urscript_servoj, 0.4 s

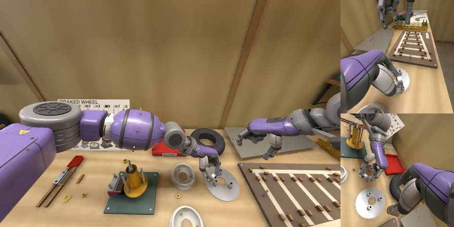R joints 66 82 -35 122 95 -65 -9, 420 -268 1067, 0 0 -100, 71 71 0, 40, tips 15 9 124, 15 84 125, 6 44 74, -10 40 66. L joints 109 19 -107 99 101 -28 22, 389 -149 959, -43 -26 -86, -53 85 0, 13, tips 15 -28 124, 15 -68 125, 7 -44 63, -10 -42 56. Torso joints 464. Base. Head 1 33. Camera 161 1 1372, 84 2 -54, 2 -100 0
servoj([1.1569, 1.4251, -0.6022, 2.1284, 1.6622, -1.1339, -0.1496]) # right
rq_move(149) # right
set_thumb([0.015, 0.009, 0.124]) # right
set_index([0.015, 0.084, 0.125]) # right
set_middle([0.006, 0.044, 0.074]) # right
set_ring([-0.010, 0.040, 0.066]) # right
servoj([1.9049, 0.3259, -1.8655, 1.7234, 1.7626, -0.4902, 0.3854]) # left
rq_move(220) # left
set_thumb([0.015, -0.028, 0.124]) # left
set_index([0.015, -0.068, 0.125]) # left
set_middle([0.007, -0.044, 0.063]) # left
set_ring([-0.010, -0.042, 0.056]) # left
set_torso([0.464])
set_base([0.000, 0.000, 0.0000])
set_head([0.0198, 0.5730])

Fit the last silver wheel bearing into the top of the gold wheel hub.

servoj([1.1582, 1.4240, -0.6020, 2.1313, 1.6595, -1.1356, -0.1455]) # right
set_thumb([0.015, 0.010, 0.125]) # right
set_index([0.015, 0.085, 0.126]) # right
servoj([1.9056, 0.3286, -1.8660, 1.7266, 1.7613, -0.4888, 0.3864]) # left
rq_move(255) # left
set_thumb([0.016, -0.039, 0.122]) # left
set_index([0.016, -0.058, 0.123]) # left
set_middle([0.007, -0.044, 0.064]) # left
set_base([-0.020, 0.057, 0.0000])
set_head([0.0220, 0.5703])
